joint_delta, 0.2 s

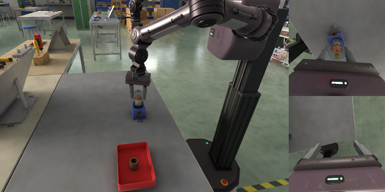R joints -56 143 55 83 -81 28 130, 553 -268 1124, 0 0 -100, 0 -100 0, 110. L joints 107 31 -126 89 -63 15 -135, 531 190 966, 0 0 -100, 98 -22 0, 51. Torso joints 804. Camera 523 923 1400, -3 -86 -51, -100 2 2

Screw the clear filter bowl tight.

R500500500501500500500500 L505497491502507504450490
